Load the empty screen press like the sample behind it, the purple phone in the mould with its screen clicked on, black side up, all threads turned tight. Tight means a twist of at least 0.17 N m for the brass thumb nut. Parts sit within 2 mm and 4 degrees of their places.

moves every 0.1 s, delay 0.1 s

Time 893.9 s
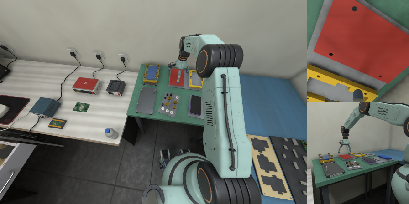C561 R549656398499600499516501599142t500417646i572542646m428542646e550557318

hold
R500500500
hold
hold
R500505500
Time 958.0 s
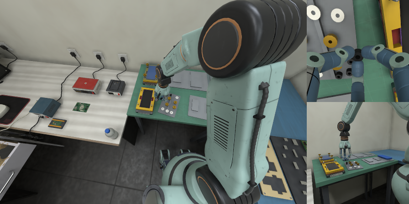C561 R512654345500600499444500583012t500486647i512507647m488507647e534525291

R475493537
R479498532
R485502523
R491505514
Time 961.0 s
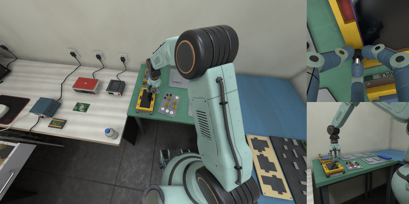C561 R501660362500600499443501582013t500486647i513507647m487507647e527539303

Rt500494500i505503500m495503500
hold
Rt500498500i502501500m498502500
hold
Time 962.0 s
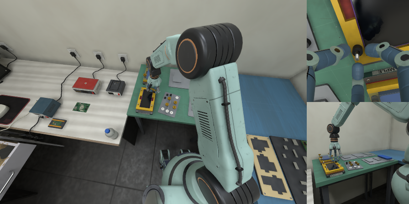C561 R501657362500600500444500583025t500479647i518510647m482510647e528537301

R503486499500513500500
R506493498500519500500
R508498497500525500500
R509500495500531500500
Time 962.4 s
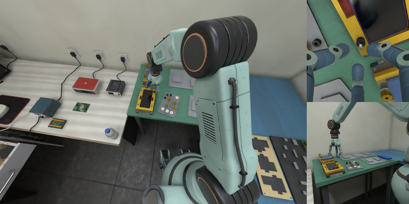C561 R503650361500600500465500594029t500478647i519512647m481511647e530533298

R511501494500539500500
R513502494500545500500
R515505493500549500500
R516506492500550501500
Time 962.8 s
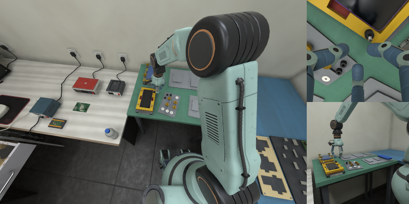C561 R507651359500600500516500599029t500478647i519512647m481511647e532531297

R516507492500550501500
R516509492500550500500
R516511492500546500500
R516512492500540500500
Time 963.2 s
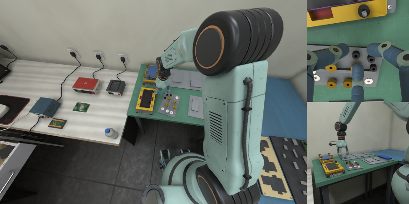C561 R515655355499600500585500553029t500478647i519512647m481511647e535530297

R513513493500527500500
R509512495500513500500
R504507498500505500500
hold
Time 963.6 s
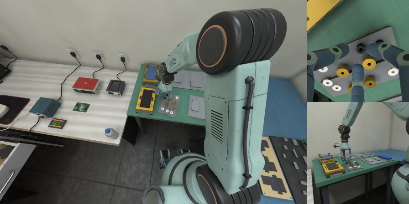C561 R519660353499600500597501522029t500478647i519512647m481511647e537530298

R500500500
hold
R500501500499501500500t500501499i499499499m501499499
R499506499499504500500t500504499i495497498m505497498
R499512498500506500500t500501500i500499500m501500500
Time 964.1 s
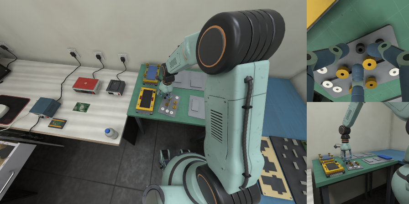C561 R520660352499600500598501521028t500478647i519511647m481511647e537531298

R499514498500505500500t500503499i496498499m504498499
R500513499t500502499i497498499
R500509500t500501500i499499500m501499500
R500506500t500502500i498499499m502499499
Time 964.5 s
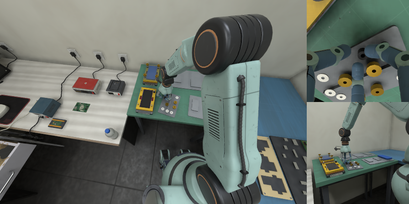C561 R520666352499600499599501514020t500482645i515509645m485509645e536534301

Rt500498501i502501501m498501501
hold
R500500500t500503501i498499501m502499501
hold
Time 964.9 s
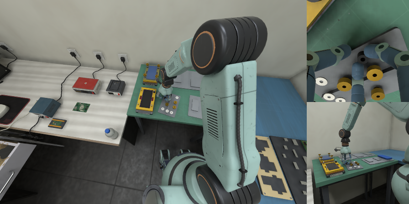C561 R520667352499600499599501514022t500481646i516509646m484509646e536534301

Rm504498500
Rt500505500i496498500m504498500
Rt500505500i500501500m500501500
Rt500505500i500501500m499501500
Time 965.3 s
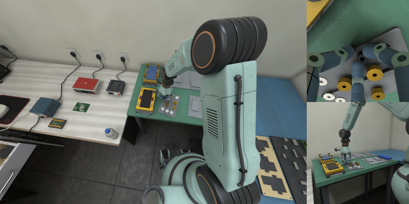C561 R520667352499600499599501514015t500486647i514508647m486508647e536534301

Rt500505500
Rt500505500
Rt500506500
Rt500502498i496498498m504498498
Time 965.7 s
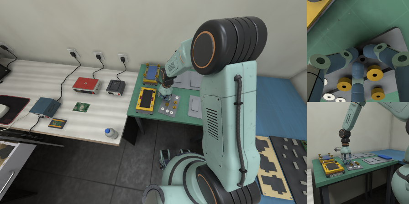C561 R520667352499600499599501514012t500493647i515509647m485509647e536534301

Rt500501498i495497498m505497498
Rt500502498i494496498m507496498
Rm506497498
hold
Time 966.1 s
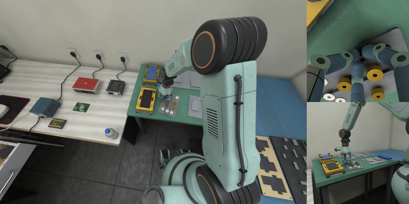C561 R520667352499600499599501514009t500494646i514507646m486507647e536534301

hold
R500494500m505498498
R500487500
R498478500
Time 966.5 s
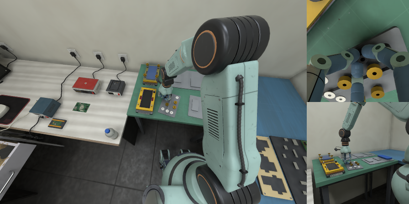C561 R520664352499600500599501514008t500494646i514507647m486507647e536533300

R494473501
R482472506
R468475510
R456482513
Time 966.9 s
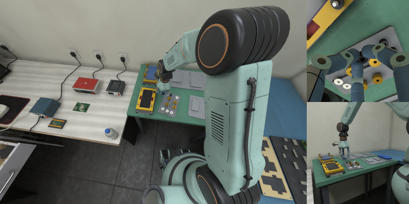C561 R512653354499600500599501514008t500494646i514507647m486507647e534529296

R449488515
R447494516
R448498516
R450502515
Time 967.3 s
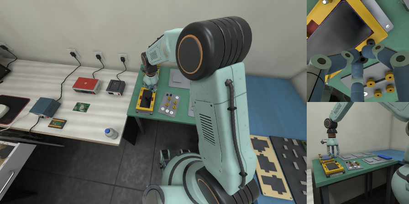C561 R489649361500600499599500514008t500494646i514507647m486507647e523536299

R457505513
R470508510
R482508506
R492505503
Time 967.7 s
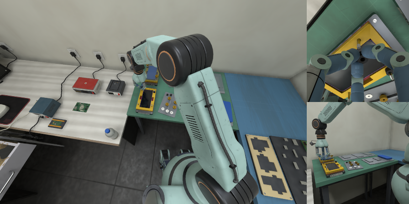C561 R476652365500600499599500514008t500494646i514507647m486507647e517543302

R498502500
hold
hold
R500501500
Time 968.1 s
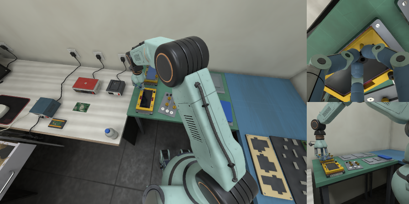C561 R475653365499600499599501514008t500494646i514507647m486507647e515545302

R500502499
R500502499
R500502500
R500503500
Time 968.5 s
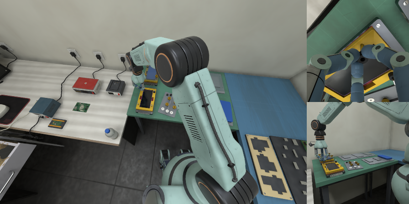C561 R475654365499600499599501514008t500494646i514507647m486507647e515545303

R500504500
hold
hold
hold
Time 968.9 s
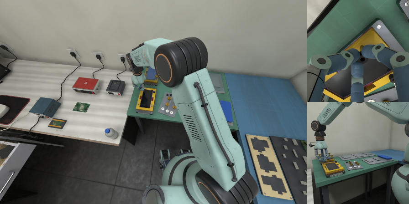C561 R475655365499600499599501514008t500494646i514507647m486507647e515545303

R500501500
R500503500
R500505500
R500507500
R500508500i494498497m505497497
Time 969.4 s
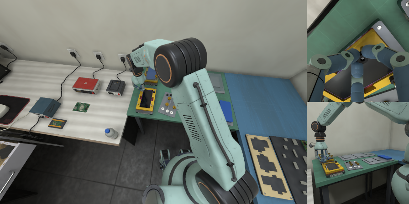C561 R475657365499600499599501514008t500494646i514507647m486507647e515546303

R500508500
R500507500
R500506500
R500504500
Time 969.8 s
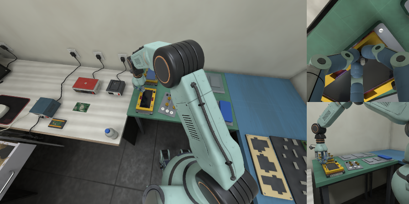C561 R475660365499600499599501514008t500494646i513507646m486506646e514548304

R500503500
hold
hold
hold
Rt500501500i497499499m503499499
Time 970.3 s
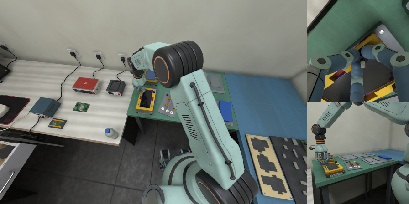C561 R475661365499600499599501514008t500494646i513507646m486506646e514548304

Rt500499500i499500500m501500500
Rt500498500i502501500m498501500
Rt500496500i504502500m496502500
Rt500488500i507504500m493505500
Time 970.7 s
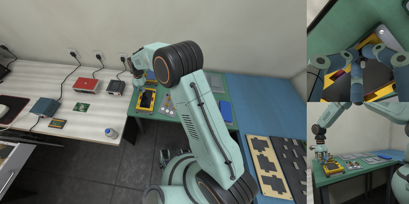C561 R475661365499600499599501514011t500492646i514507647m485507647e514548304

Ri506504500
Ri501502500m499502500
Ri498500500m502500500
Rm503499500
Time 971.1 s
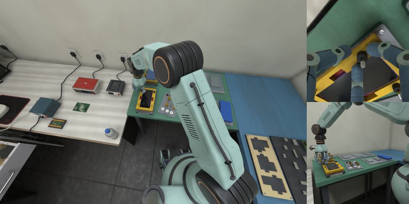C561 R475661365499600499599501514026t500481646i519511647m481511647e514548304

Rt500499500
hold
hold
R500493500
R500485500t500497500i502501500m498501500
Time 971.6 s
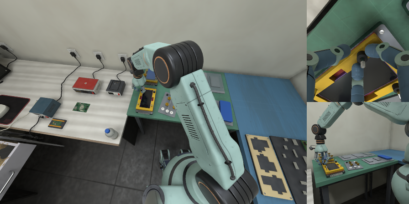C561 R475660365499600499599501514024t500480646i517510647m482510647e514548304

R501479499500501500500
R505478499500503500500t500498500
R516483498500509499500m499501500
R528489498500516500500
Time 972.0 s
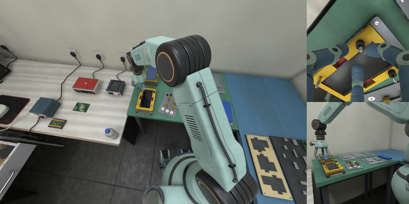C561 R478651365500600499600500508029t500477646i519511647m480511647e517542301

R540493497500523500500
R548497496499526500500
R552501495500528500500
R552505495500528499500
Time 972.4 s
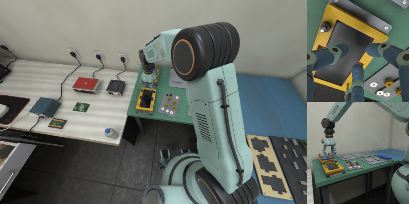C561 R497650363499600500596501470029t500477646i519511647m480511647e527534299

R551509495500526499500
R550512495500523500500
R544515496499517500500
R535517497499511499500
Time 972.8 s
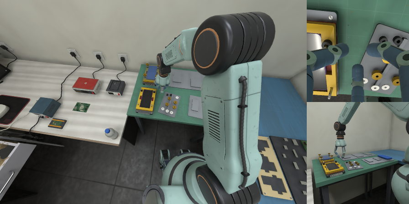C561 R519654361499600499580501440029t500477646i519511647m480511647e537532299

R521517498500506499500
R510514499
R503508500
R501503500
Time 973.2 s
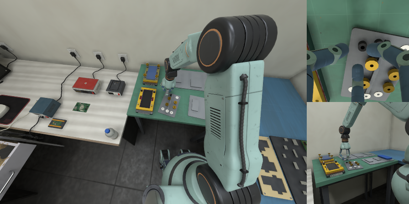C561 R525660360499600499577500436029t500477646i519511647m480511647e539534302

hold
hold
R500506501
R500512501
R500514501
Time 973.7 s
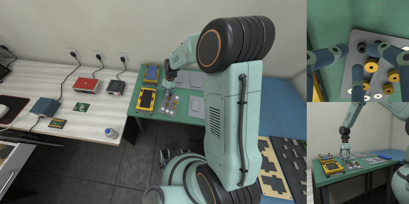C561 R525661360500600499577500436029t500477646i519511647m480511647e539535302

R500513500
R500509500
R500505500
hold
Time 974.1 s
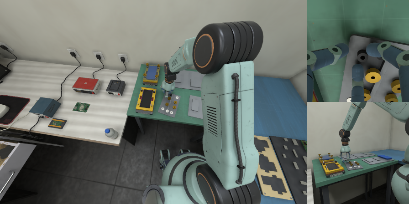C561 R525667360500600499577500436029t500477646i519511647m480511647e538538305

R500501500
Rt500505500i496498500m504498500
hold
Ri495497500m505498500
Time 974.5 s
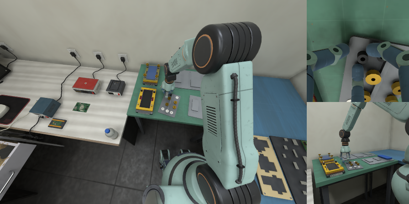C561 R525667360500600499577500436024t500481646i517510647m482510647e538538305

Rt500505500i495497500m505497500
Rt500505500i495497500m505497500
Ri495497500m505497500
Rt500505500i499499499m501500499
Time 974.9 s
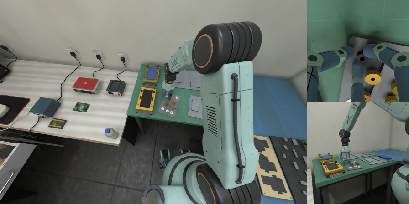C561 R525667361500600500577500436016t500486646i515508648m486508647e538538305

Rt500505500
Rm500501499
Rt500505500
Rt500505500
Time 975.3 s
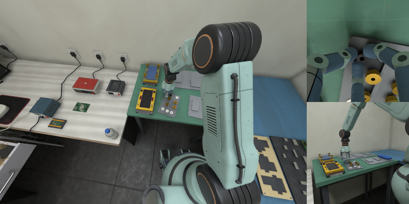C561 R525667360500600499577500436012t500491647i515508647m486508647e538538305

Ri499500500
Rt500502498i495497498m505497498
hold
Rt500502499i493496498m506496498
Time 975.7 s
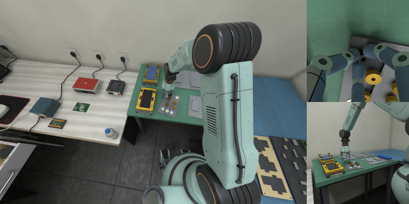C561 R525667360500600499577500436009t500494646i515508647m487508646e538538305

Rt500502499i494497498m505498498
Ri494498498
hold
hold
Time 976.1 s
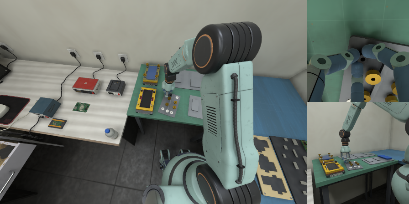C561 R525667360500600499577500436008t500494646i514507647m487507647e538538305

R500494500
R500487500
R498480499
R494475497500499500500
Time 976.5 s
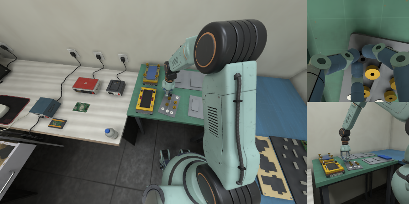C561 R525664360500600499577500436008t500494646i514507647m487507647e538536304

R482475492500497500500
R468479485500495500500
R458484480499494500500
R452487478499494500500
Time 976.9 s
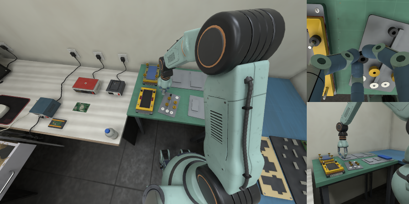C561 R512653355500600499581500441008t500494646i514507647m487507647e534529296

R449491477500493500500
R448494476500493500500
R448497475500493501500
R449499476499494501500
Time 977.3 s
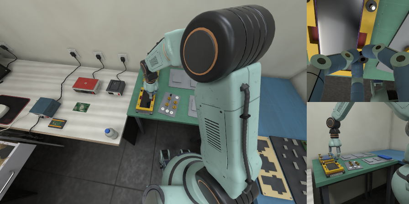C561 R489650344500600500587500450008t500494646i514507647m487507647e524527290

R453501478499495500500
R459504482500496500500
R470507487
R483508492500499501500
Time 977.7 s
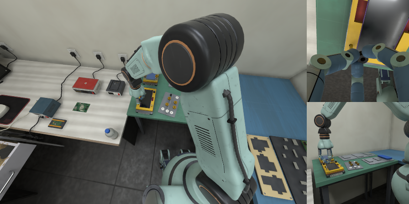C561 R473651337501600499589499455008t500494646i514507647m487507647e517529288

R493505496
Rt500501500i494497497m506499498
R500500500
hold
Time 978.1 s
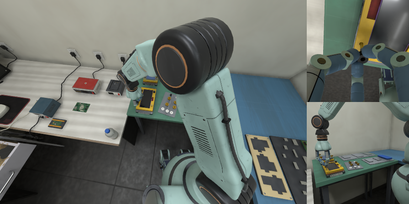C561 R470653335500600499590500455008t500494646i514507647m487507647e514531288

hold
R500501501
hold
R500502501
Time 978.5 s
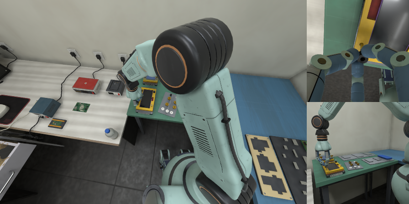C561 R470653335500600499590500455008t500493647i514506647m487507647e514531289

R500502500
R500503500
R500504500i494499498
hold
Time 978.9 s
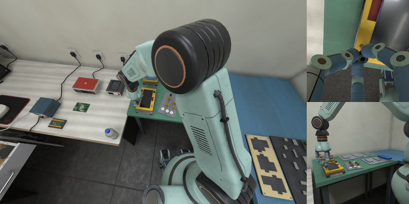C561 R470654335500600499590500455008t500493647i514506647m487507647e514531289

hold
hold
R501502500i493498497
R500503500m505498498
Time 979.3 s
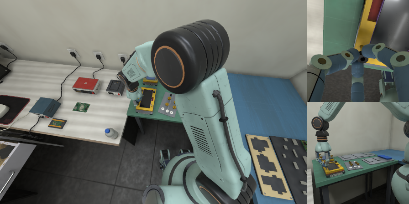C561 R470655336500600499590500455009t500494646i514507647m487507647e514532289

R500505500
R500506500
R500507500
R500508500
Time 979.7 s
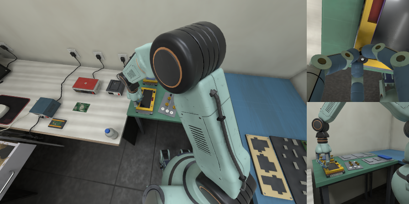C561 R470657335500600499590500455008t500493647i514507647m487507647e513533290

R500507500
R500506500
R500505500
R500504500
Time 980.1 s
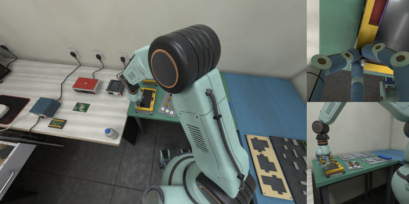C561 R470660335500600499590500455008t500493647i514507647m487507647e512534291

Rm506498497
hold
hold
Ri497499499m503499499
